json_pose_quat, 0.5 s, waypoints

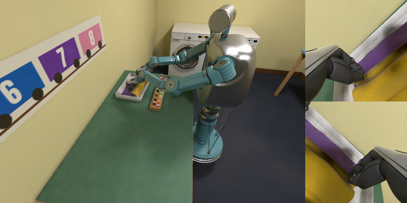R 678 -133 42, 17 0 -99, 98 -2 17, 0, tips 15 35 125, 21 49 125, 4 51 125. L 696 61 40, 17 -1 -99, -99 1 -17, 0, tips 15 -39 125, 23 -50 126, 5 -49 126. Base. Camera 285 1032 818, 17 -73 -66, -97 -23 1
{"right": {"position": [0.678, -0.133, 0.042], "rotation": [0.061, 0.712, 0.697, 0.061], "gripper": 0.000, "thumb": [0.015, 0.035, 0.125], "index": [0.021, 0.049, 0.125], "middle": [0.004, 0.051, 0.125]}, "left": {"position": [0.696, 0.061, 0.040], "rotation": [0.059, -0.701, 0.708, -0.062], "gripper": 0.000, "thumb": [0.015, -0.039, 0.125], "index": [0.023, -0.050, 0.126], "middle": [0.005, -0.049, 0.126]}, "base": [0.000, 0.000, 0.000]}

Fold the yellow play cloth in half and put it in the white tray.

{"right": {"position": [0.672, -0.133, 0.042], "thumb": [0.016, 0.051, 0.120], "index": [0.020, 0.041, 0.122], "middle": [0.004, 0.047, 0.123]}, "left": {"position": [0.691, 0.061, 0.039], "thumb": [0.017, -0.057, 0.119], "index": [0.020, -0.039, 0.120], "middle": [0.005, -0.045, 0.123]}}
